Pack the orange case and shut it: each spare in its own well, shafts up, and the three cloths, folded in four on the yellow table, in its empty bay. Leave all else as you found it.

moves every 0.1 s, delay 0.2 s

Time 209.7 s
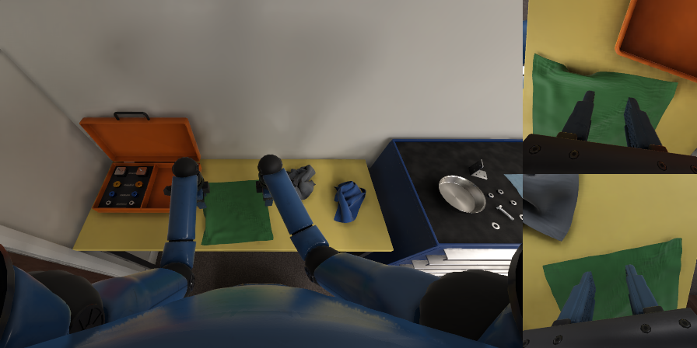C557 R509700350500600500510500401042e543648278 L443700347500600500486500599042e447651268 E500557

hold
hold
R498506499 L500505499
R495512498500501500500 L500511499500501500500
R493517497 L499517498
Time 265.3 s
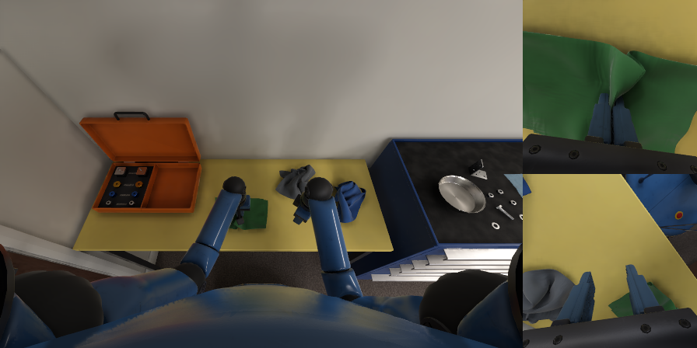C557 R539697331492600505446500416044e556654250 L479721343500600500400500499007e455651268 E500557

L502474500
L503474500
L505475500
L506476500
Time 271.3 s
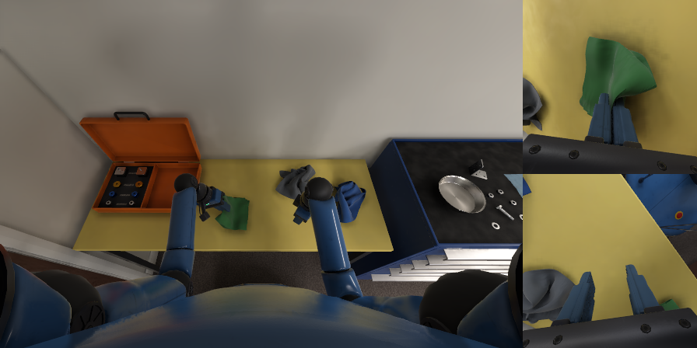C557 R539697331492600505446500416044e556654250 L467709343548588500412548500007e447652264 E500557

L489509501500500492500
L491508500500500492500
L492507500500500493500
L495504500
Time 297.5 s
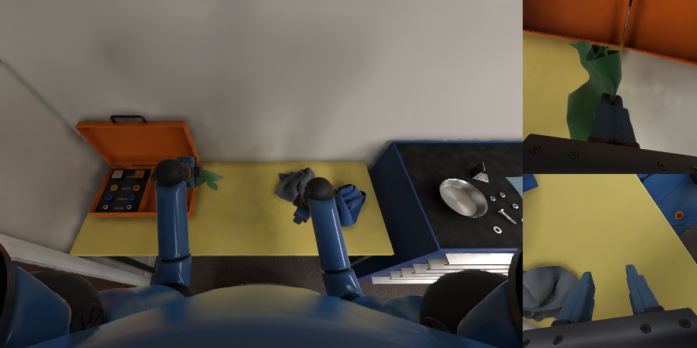C558 R539697330492600505446500416044e556654250 L443667362500583556500444583003e448653256 E500557

hold
hold
hold
hold
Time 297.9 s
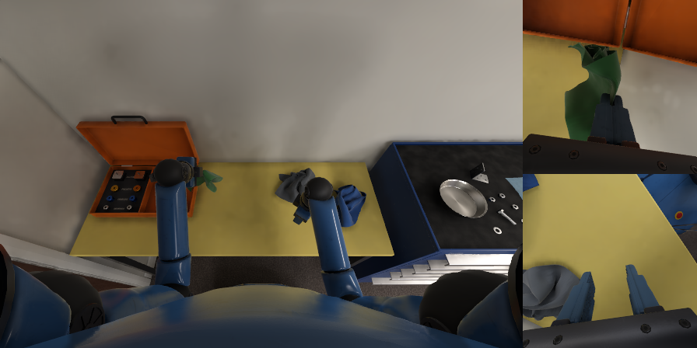C557 R539697331492600505446500416044e556654251 L443667363500582557500443582003e448653258 E500557

hold
hold
hold
hold
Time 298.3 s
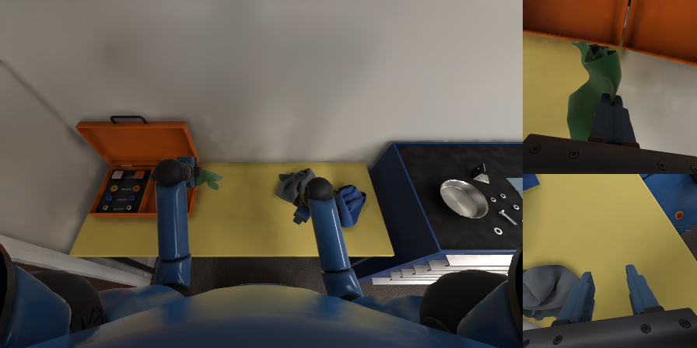C558 R539697331492600505446500416044e556654250 L443667362500583557500444583003e448653257 E500557

hold
hold
hold
hold
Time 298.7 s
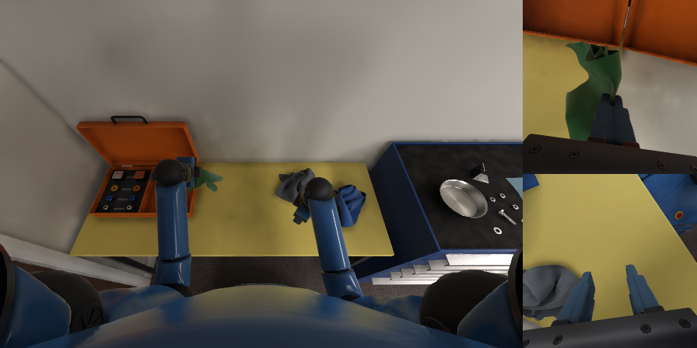C557 R539697331492600505446500416044e556654251 L443667363500582557500443582003e448653257 E500557

hold
hold
L493499503
L486500507
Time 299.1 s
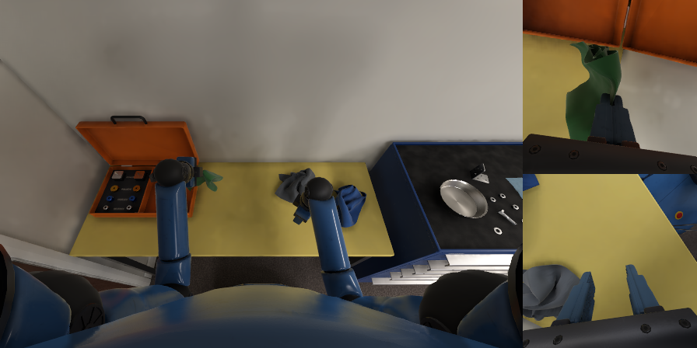C557 R539697331492600505446500416044e556654250 L443667362500582557500443582003e448653257 E500557

L480500510
L477499512
L476500512
L476499512
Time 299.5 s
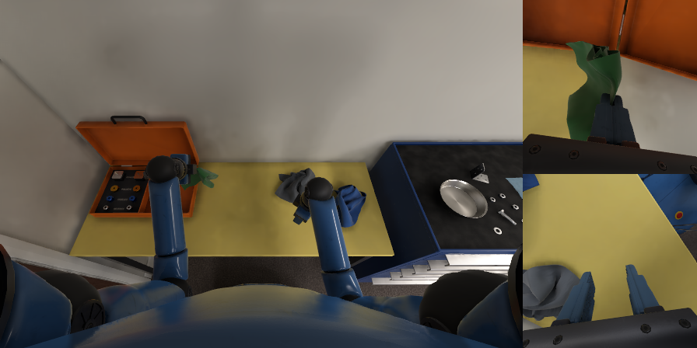C557 R539697331492600505446500416044e556654250 L437667365500582557500443582003e447653260 E500557

L476499511500499500500
L476499511
L476500512
L476500512
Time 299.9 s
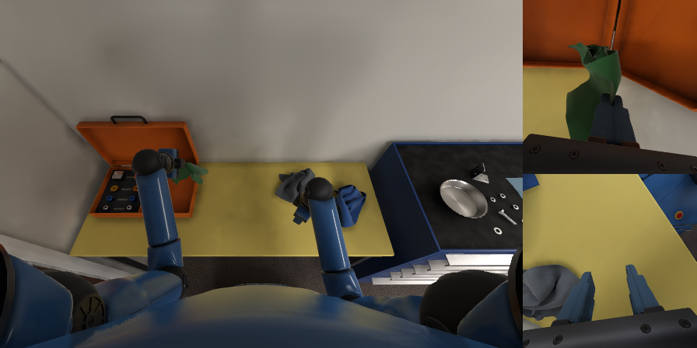C557 R539697331492600505446500416044e556654250 L425667371500582557500443582003e444652267 E500557

L476499512
L476499512
L476499512
L476499511
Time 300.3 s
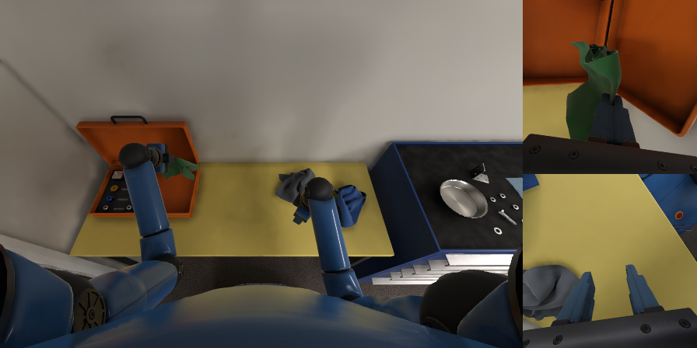C557 R539697331492600505446500416044e556654250 L415667377500583556500444583003e440650273 E500557

L476500511
L477500511
L481499509500499500500
L487499507
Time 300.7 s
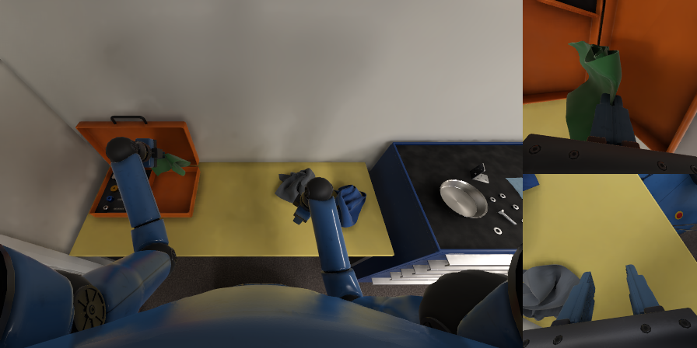C557 R539697331492600505446500416044e556654250 L405667381500582557500443582003e435647279 E500557

L493500503
hold
hold
hold
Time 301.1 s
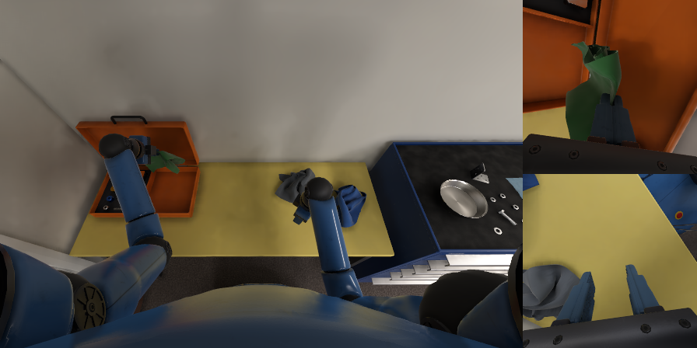C557 R539697331492600505446500416044e556654250 L399667384499582557499443582003e432645283 E500557

hold
hold
hold
hold
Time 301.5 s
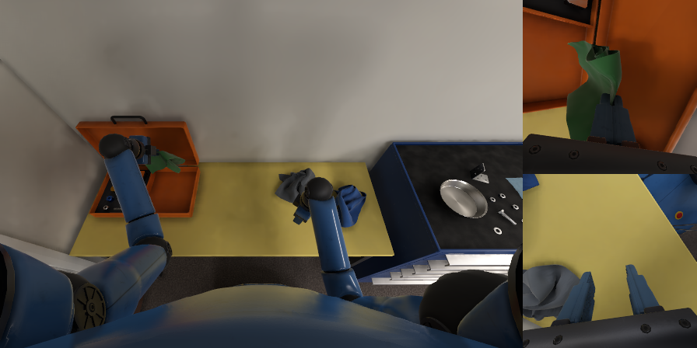C557 R539697331492600505446500416044e556654250 L399667384499582557499443582003e432645283 E500557

hold
hold
hold
hold
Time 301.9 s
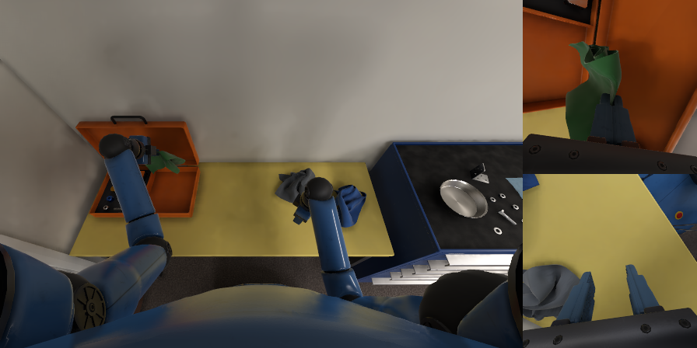C557 R539697331492600505446500416044e556654250 L399667384499582557499443582003e432645283 E500557

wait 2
L500499500
L500503500
L501511499
L501517498
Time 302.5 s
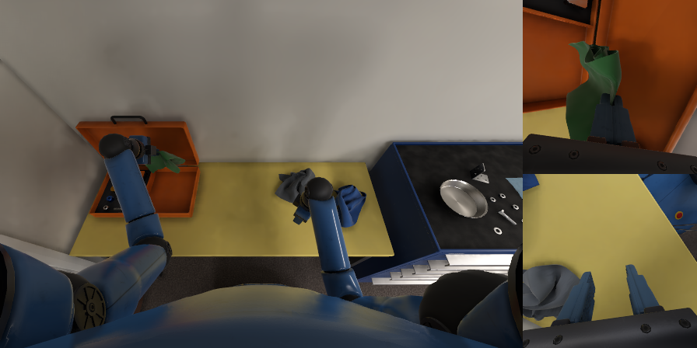C557 R539697331492600505446500416044e556654250 L399667384499582557499443582003e432645283 E500557

L501520498
L501521497
L501521496
L500520494
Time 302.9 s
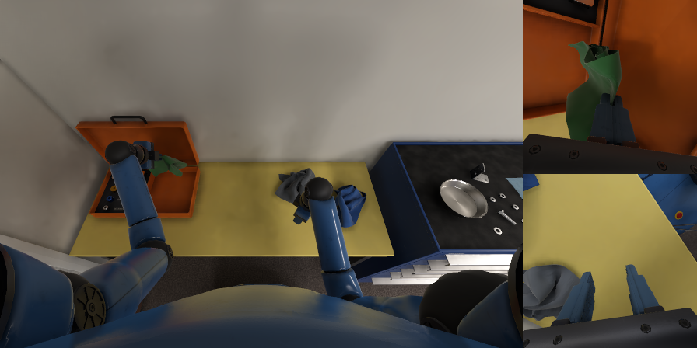C557 R539697331492600505446500416044e556654250 L399674384499582557499443582003e433646281 E500557

L500520492
L501519491
L500518489
L500517487
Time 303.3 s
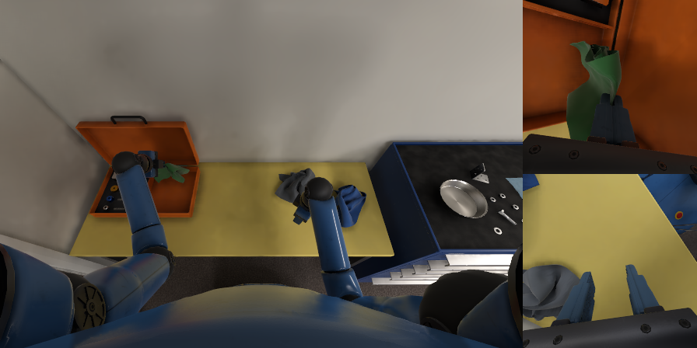C557 R539697331492600505446500416044e556654250 L399685381499583556499444583003e434648277 E500557

L500517486
L500516485
L500515485
L500515485
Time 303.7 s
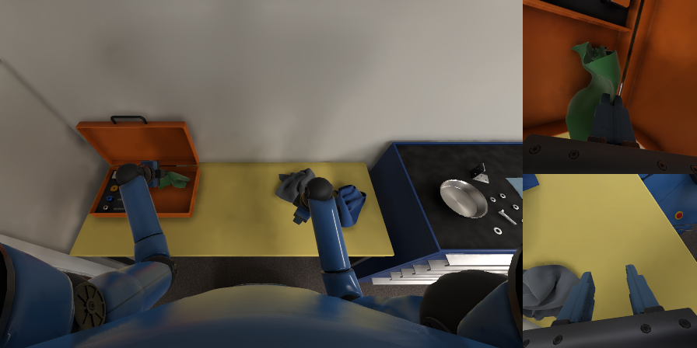C557 R539697331492600505446500416044e556654250 L400691376499582557499443582003e436650272 E500557

L500515485
L500515484
L500515484
L500515485
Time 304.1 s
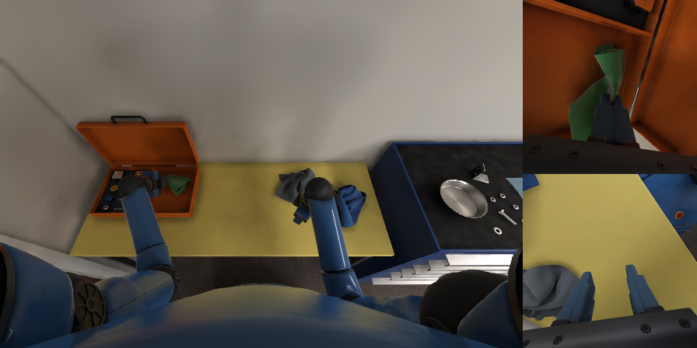C557 R539697331492600505446500416044e556654250 L400699369499582557499443582003e439651266 E500557

L501516485
L500514486
L500512488
L500510491
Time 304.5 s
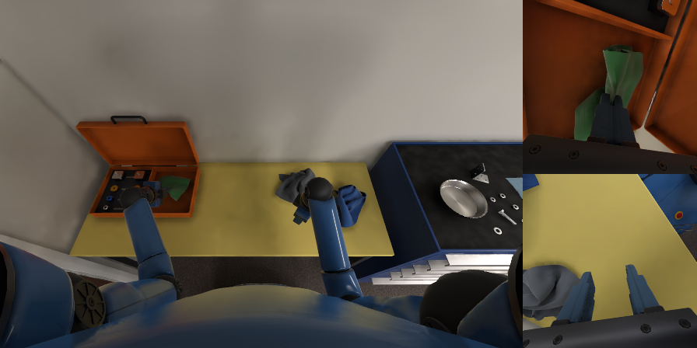C557 R539697331492600505446500416044e556654250 L400706362499582557499443582003e441652261 E500557

L500510492
L500510491
L500510491
L500510492
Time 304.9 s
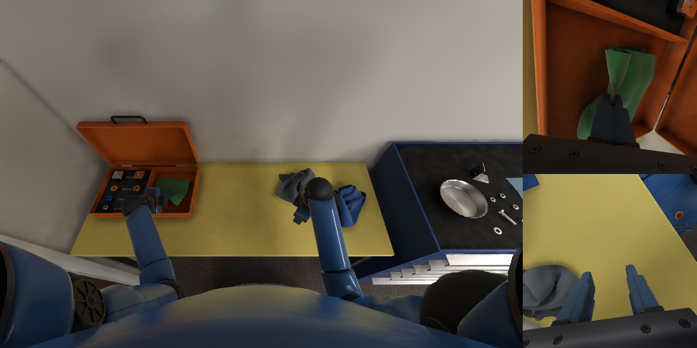C557 R539697331492600505446500416044e556654250 L400711358499582557499443582003e442653258 E500557

L500509492
L500507494
L500504497499500500500
hold
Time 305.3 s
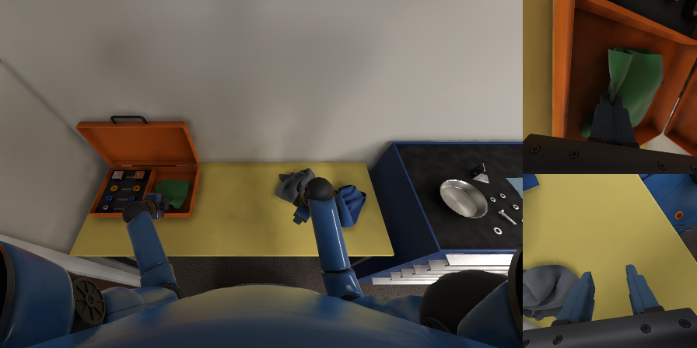C557 R539697331492600505446500416044e556654250 L400715355499582557499443582003e444653256 E500557

hold
hold
L500500500500500500513
hold
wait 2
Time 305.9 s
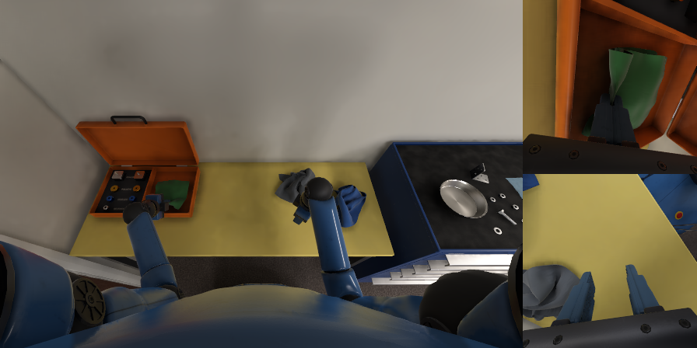C557 R539697331492600505446500416044e556654250 L400716354499582557499443582003e444653255 E500557

L500499500
hold
L500499499
L500495497
L500490495
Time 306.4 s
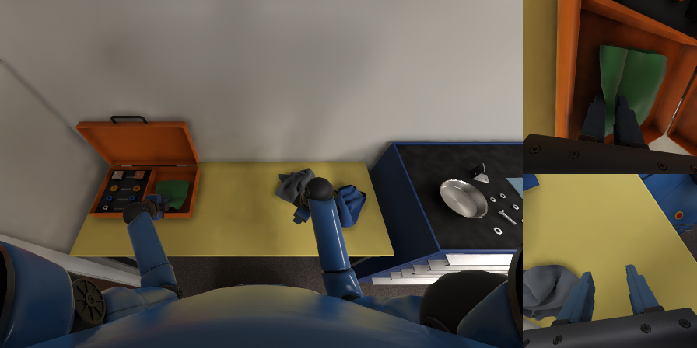C557 R539697331492600505446500416044e556654250 L400716354499583556499444583016e444653255 E500557

L500488494
L500488494
L501488495
L501488496499500500503
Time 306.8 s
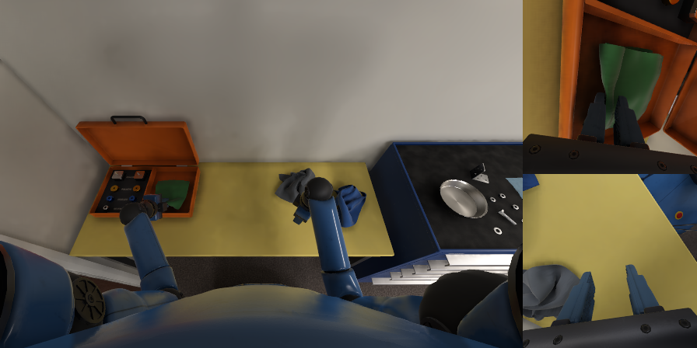C557 R539697331492600505446500416044e556654250 L400711352499583556499444583016e445653253 E500557

L501486497495500500500
L502484498491500500500
L503481501488501500500
L504480503486501499505
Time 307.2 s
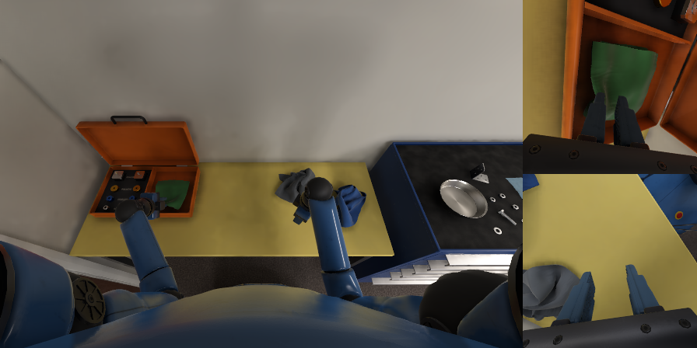C557 R539697331492600505446500416044e556654250 L400706350499585552499448585019e446653253 E500557

L506481507484500499500
L507484511484500500504
L508485513485500500500
L508486512485500500500
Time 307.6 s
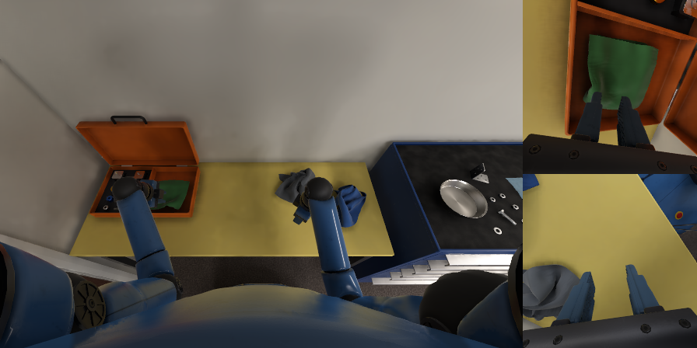C557 R539697331492600505446500416044e556654250 L402697352500595532499468595028e441652262 E500557

L507488511487500500500
L506490508491500500500
L503494504495500500500
hold
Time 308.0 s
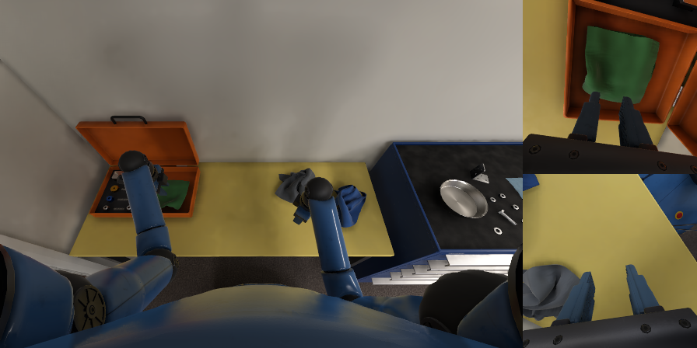C557 R539697331492600505446500416044e556654250 L406692357500599512499488599028e437648276 E500557

hold
hold
R499500505500502500500 L503500498500499499503
R498500512501504501500 L506500496500497499504
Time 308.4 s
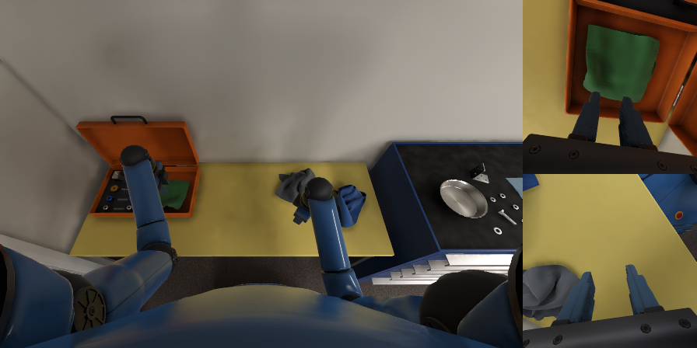C557 R539697331492600505446500416044e556654250 L406691358500600509499491600028e436647279 E500557

R497501517502506501500 L508500494500495499500
R496502522502508501497 L510500492499493499506
R494501528503510502500 L513500489499492498500
R494501532503511503500 L515500488499491497500
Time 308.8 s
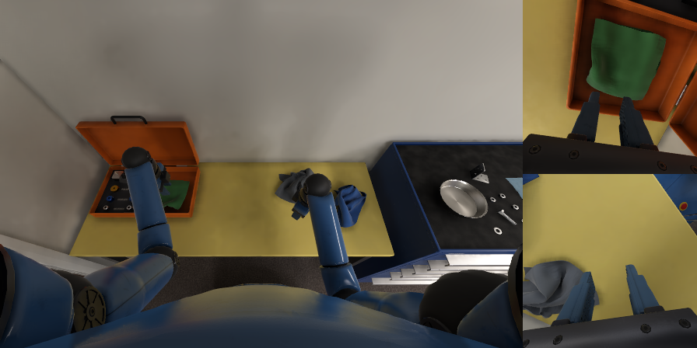C557 R538698335491599507441500419044e556653254 L408691356501600509495491599029e437648278 E500557

R494502536503513503500 L516500487499489497500
R493502538504514502495 L517500486498489498504
R492502538504514502500 L518500486498489498500
R493501539504514503500 L518500486499489497500
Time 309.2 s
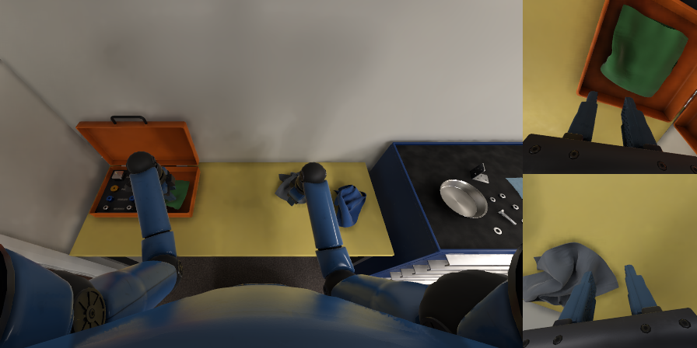C557 R535699352490599513426501432036e554652264 L416691350503600508478493597038e440650273 E500557

R493501539504514503500 L518500485499489497500
R494502538504513502496 L518499486498489497504
R494501535504512502500 L517500487498489497500
R494501532503512502500 L515500488499490498500
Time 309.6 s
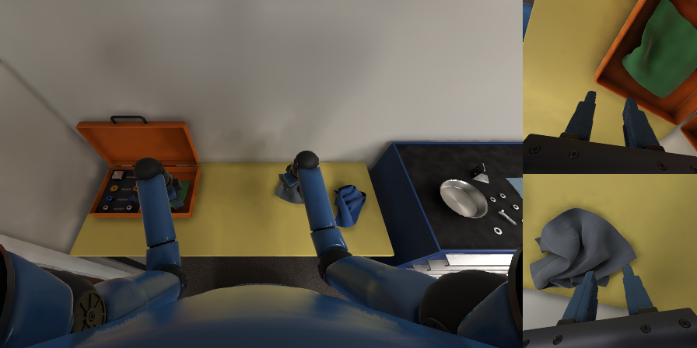C557 R532699367489597520415501448036e552649277 L423691345505600507463495593038e443652266 E500557

R495501527502510502500 L512500490499492498500
R496500522502508502500 L510500492499494498500
R498500516502506501500 L508500494499496499500
R499500511502504500497 L505500495500497499500
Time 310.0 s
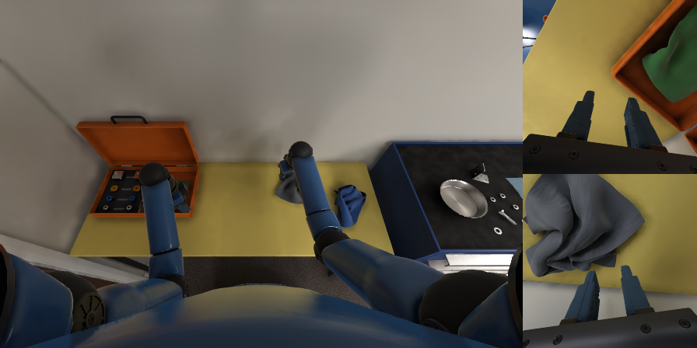C557 R529700382490596526406500465032e549644288 L430691339508600506448499586042e445653261 E500557

R499500505501502500497 L503500497
R499499501501500501497 L501499499
R500499499500500500497
R500500499500500500500
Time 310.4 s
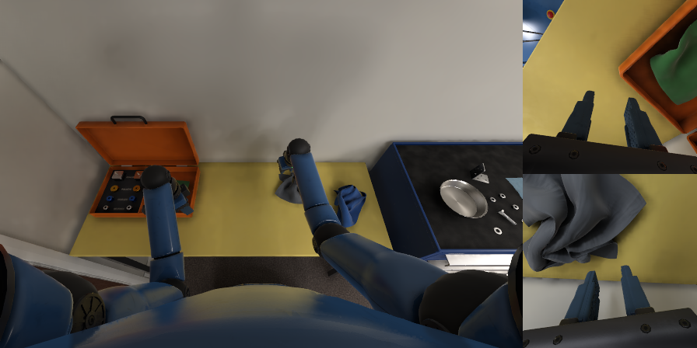C557 R529701387491596528405500470032e548642292 L432691337509599506445500584042e446653259 E500557

hold
R500500500
hold
L500500500
hold
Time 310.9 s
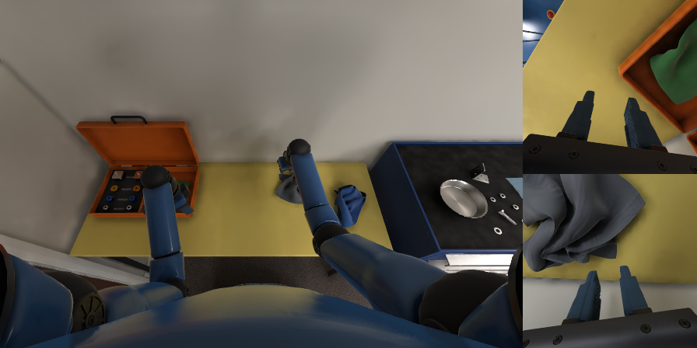C557 R529701386491596528405500469029e549642291 L432691337509599506445500584042e446653259 E500557

R500501501500500500493
R499506504
R497511508500500500481
R496516511
R495519513500500500471
R495519512
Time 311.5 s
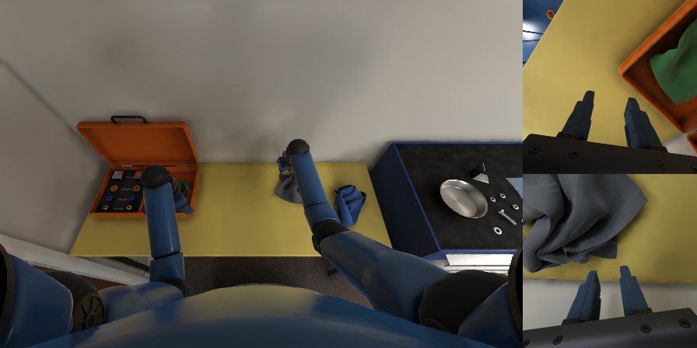C557 R528703388491596528405500469029e548641294 L432691338509599506445500584042e446653259 E500557

R496518510
R498516506
R499514503
R500513501
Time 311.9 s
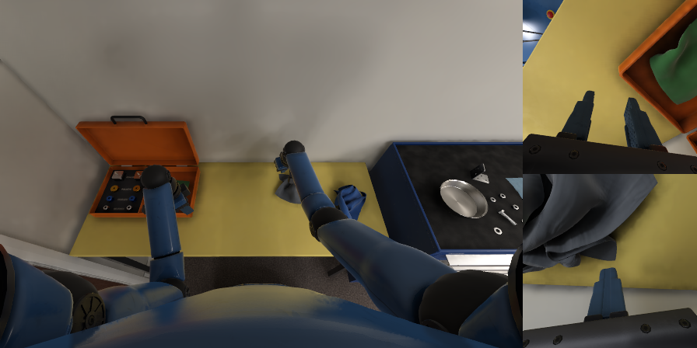C557 R526712394491596528405500470000e546636301 L432691337509599506445500584042e446653259 E500557

R500512500
hold
R500501500
hold
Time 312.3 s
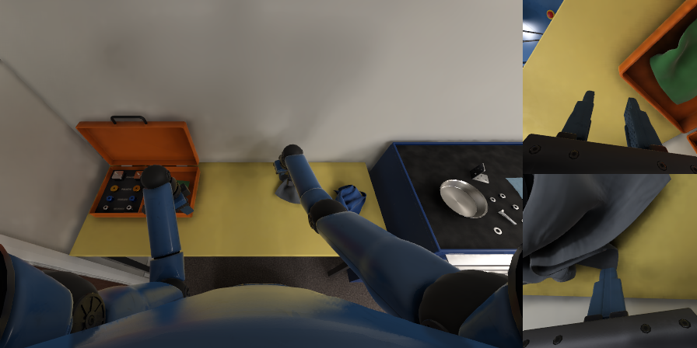C557 R526718395491596528405500469000e545633305 L432691337509599506445500584042e446653259 E500557

hold
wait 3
R501500499
hold
hold
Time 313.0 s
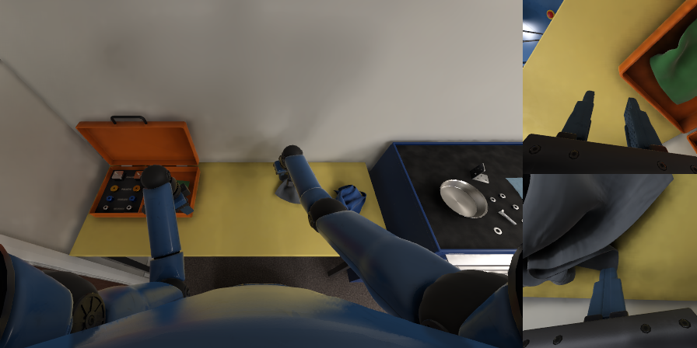C557 R526719395491596528405500469000e545633305 L432691337509599506445500584042e446653259 E500557

hold
R500501500
R500504500
R500505500
R500505500
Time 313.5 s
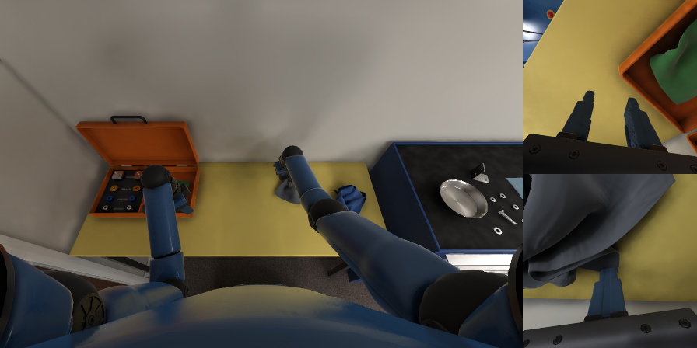C557 R526719394491596528405500469000e546633305 L432691338509599506445500584042e446653259 E500557

hold
R500501499
hold
hold
R492501498500498500500
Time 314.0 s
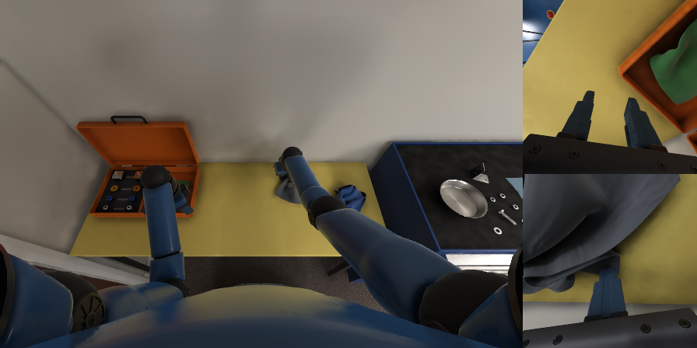C557 R526721395491595528405500469000e545632307 L432691338509599506445500584042e446653259 E500557

R484501497500497500500
R478501497500496500500
R474501497500495500500
R472501496500494500500
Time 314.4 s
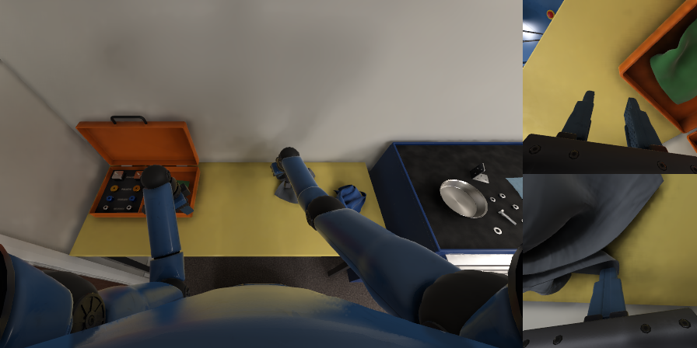C557 R521721394490595528406500467000e544632306 L432691338509599506445500584042e446653259 E500557

R472501496500494500500
R473501495500495500500
R473501494500495500500
R474501493499494500500
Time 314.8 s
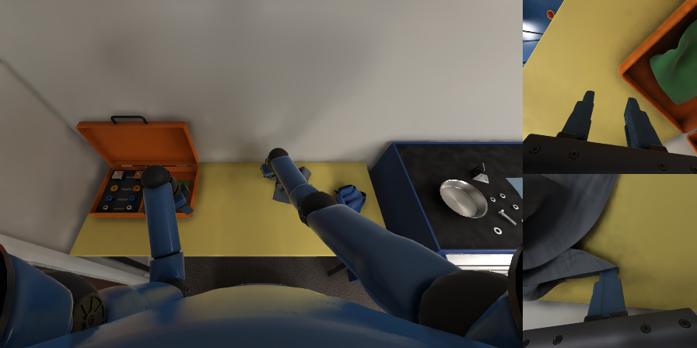C557 R510721393488595527409500459000e539629308 L432691338509599506445500584042e446653259 E500557

R474501491499494500500
R474501490500494500500
R476501489500493501500
R477501487500493501500
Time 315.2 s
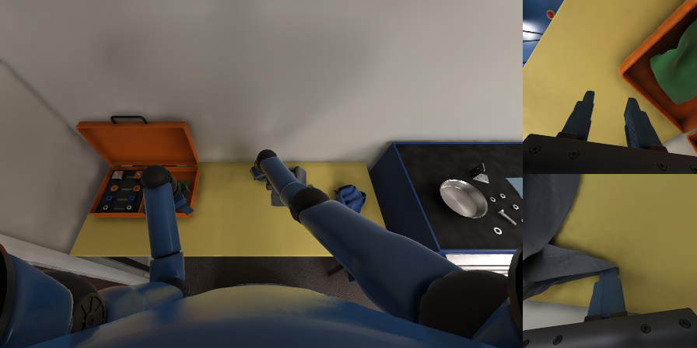C557 R499721390486596526412500452000e533626309 L432691338509599506445500584042e446653259 E500557

R477501485500493500500
R477501483500493500500
R478501482500493500500
R479501482500493500500
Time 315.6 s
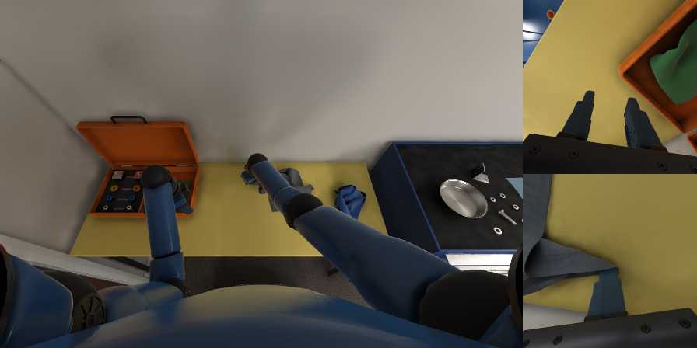C557 R489721384483595525418500443000e529628306 L432691338509599506445500584042e446653259 E500557

R478501482499493500500
R478501482499493501500
R479501482500493501500
R479501482500493500500
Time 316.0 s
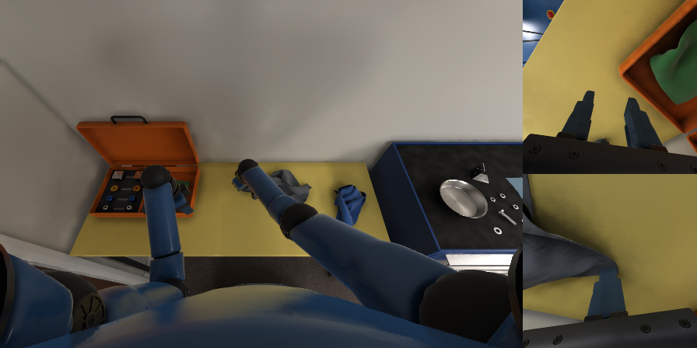C557 R478721376481596522425500434000e526631301 L432691338509599506445500584042e446653259 E500557

R478501483500493500500
R478501482500493500500
R479501483500493500500
R483501486499494500500
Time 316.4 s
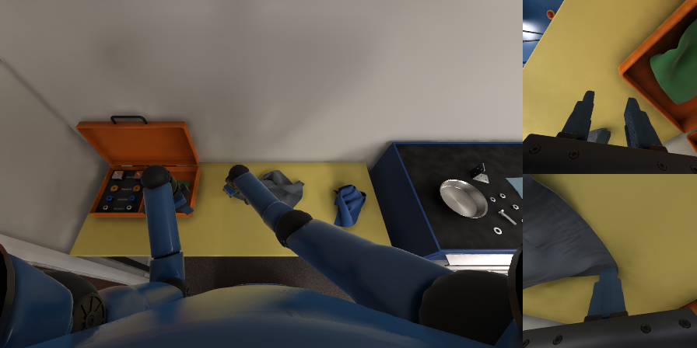C557 R470721369479595521432500427000e523632297 L432691338509599506445500584042e446653259 E500557

R488501489499496500500
R494501494
R498501498500499501500
hold
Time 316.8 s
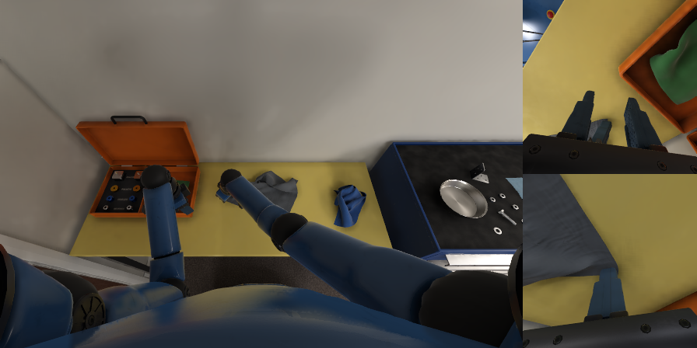C557 R462721363477596518438500421000e521632295 L432691338509599506445500584042e446653259 E500557

R501501500500500500500
hold
hold
R501496500 L501500501
R501489500 L502501501
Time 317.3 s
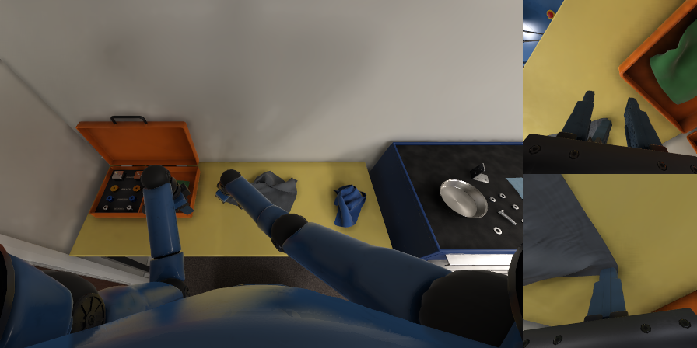C557 R462721363477596518439500421000e520633294 L432691338509599506445500584042e446653259 E500557

R502481501 L504502502
R504477499500500500510 L505502502
R510477496500500499506 L505502503
R517480494499500499508 L505502503499501500500
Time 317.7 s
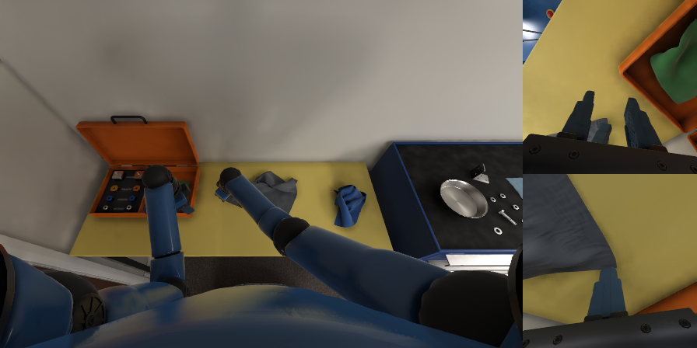C557 R462716362477596518439500421000e523635292 L433691338509599506445500584042e446653259 E500557

R527485491498500498500 L505501504499502501500
R535490488498500497500 L504501505500502501500
R539493486497500497508 L503501505500503501500
R541494486497500497511 L503501505499503501500
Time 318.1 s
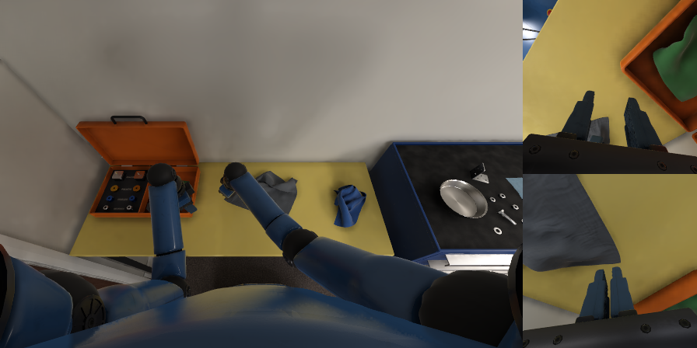C557 R470707360478596517439500421003e529641286 L435692340508600505446500584042e446653261 E500557

R540494486498500497500 L503500505499502501500
R540494486497500496504 L503500504500502501500
R540494486497500496500 L503501504500503502500
R540494486498500497504 L503501505499503502500
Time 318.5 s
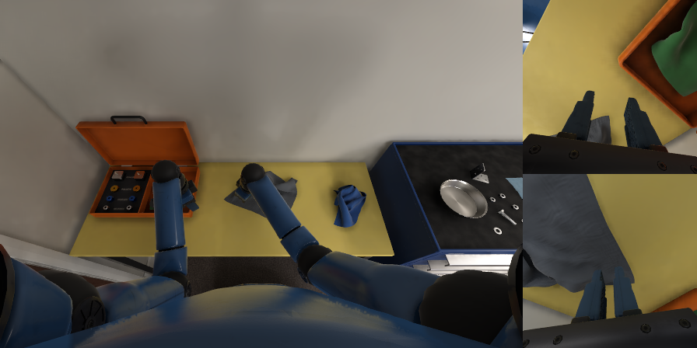C557 R487704354482597514439500421015e539647277 L436693342507600504450500586042e446652263 E500557

R541494485497500497500 L503501505499502501500
R540494485497500496505 L503501505500502501500
R540493486498500496500 L503501504500503501500
R540493486497500497504 L503501504500503501500
